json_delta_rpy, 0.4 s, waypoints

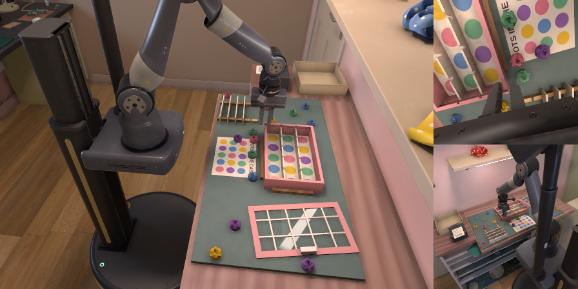R 470 84 84, 0 0 -100, -100 0 0, 16. Base. Camera 391 -794 734, -8 75 -66, 99 10 0

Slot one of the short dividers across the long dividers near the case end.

{"arm": {"position": {"x": -75.9, "y": 139.5, "z": -14.0}, "rotation": {"roll": 0.3, "pitch": 0.2, "yaw": 0.0}}, "base": {"forward": 0.0, "left": -0.2, "turn_left": 0.0}}
